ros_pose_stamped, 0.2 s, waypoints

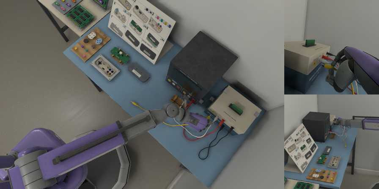R 700 -417 91, 51 -39 -77, -5 -90 42, 0, tips 18 37 104, 19 58 104, 7 33 71, -8 29 64, -17 30 58. Base. Camera 370 -277 1056, 22 21 -95, 64 -77 -2
pose: {position: {x: 0.7004, y: -0.4166, z: 0.0908}, orientation: {x: 0.940, y: 0.032, z: 0.263, w: 0.217}}
gripper: {position: 0.0000}
thumb: {thumb_x: 0.0177, thumb_y: 0.0368, thumb_z: 0.1040}
index: {index_x: 0.0189, index_y: 0.0579, index_z: 0.1039}
middle: {middle_x: 0.0069, middle_y: 0.0325, middle_z: 0.0713}
ring: {ring_x: -0.0077, ring_y: 0.0288, ring_z: 0.0644}
little: {little_x: -0.0174, little_y: 0.0304, little_z: 0.0575}
base: {forward: 0.0000, left: 0.0000, turn_left: 0.000}

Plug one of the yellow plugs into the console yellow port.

pose: {position: {x: 0.7061, y: -0.4166, z: 0.0869}, orientation: {x: 0.939, y: 0.031, z: 0.264, w: 0.217}}
thumb: {thumb_x: 0.0176, thumb_y: 0.0388, thumb_z: 0.1030}
index: {index_x: 0.0192, index_y: 0.0555, index_z: 0.1024}
middle: {middle_x: 0.0069, middle_y: 0.0335, middle_z: 0.0763}
ring: {ring_x: -0.0086, ring_y: 0.0297, ring_z: 0.0670}
little: {little_x: -0.0159, little_y: 0.0315, little_z: 0.0617}
base: {forward: -0.0003, left: 0.0001, turn_left: 0.000}
